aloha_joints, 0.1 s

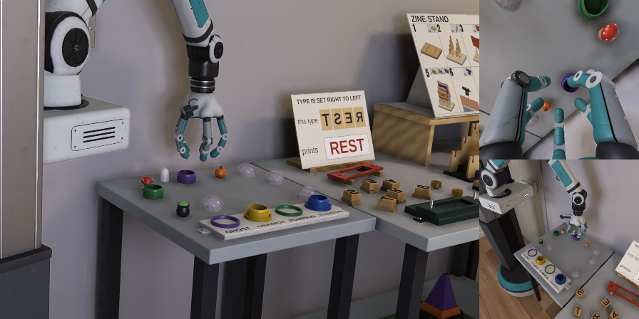R joints -11 41 100 0 39 -49, 598 103 932, 0 -1 -100, 50 87 0, 56, tips 0 -36 147, 34 -11 146, 21 29 146, -21 29 147, -34 -11 146. Torso joints 766. Base. Camera -825 -1129 1427, 76 59 -26, 63 -77 8
[-0.190, 0.715, 1.747, -0.009, 0.677, -0.851, 0.35, 0.000, -0.036, 0.147, 0.034, -0.011, 0.146, 0.021, 0.029, 0.146, -0.021, 0.029, 0.147, -0.034, -0.011, 0.146, 0.766, 0.000, 0.000, 0.000]

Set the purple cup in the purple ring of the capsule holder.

[-0.238, 0.721, 1.743, 0.001, 0.675, -0.811, 0.36, 0.000, -0.037, 0.146, 0.035, -0.012, 0.146, 0.022, 0.030, 0.146, -0.021, 0.029, 0.147, -0.034, -0.011, 0.146, 0.766, 0.000, 0.000, 0.000]
